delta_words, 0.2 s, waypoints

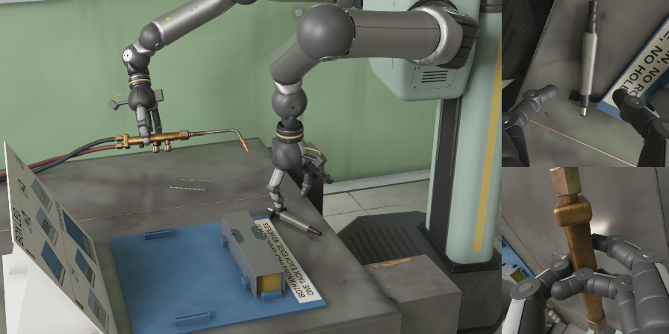R -285 805 1904, 15 82 -55, 12 54 83, 0, tips 0 -16 147, 23 12 146, 0 -20 106, -23 17 148. L 84 802 1555, 3 100 2, -73 4 -68, 60, tips 0 39 145, 23 -103 129, 0 -38 146, -23 -102 129. Base. Camera 1330, 0 42 91, 100 1 0

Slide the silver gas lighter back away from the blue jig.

R right 1 down 3 away 1 tipaway 0t500521491i500491496m500493500r500485493 L right 2 down 11 near 1 close 3t500497500i500499500m500503500r500500500 B500500500
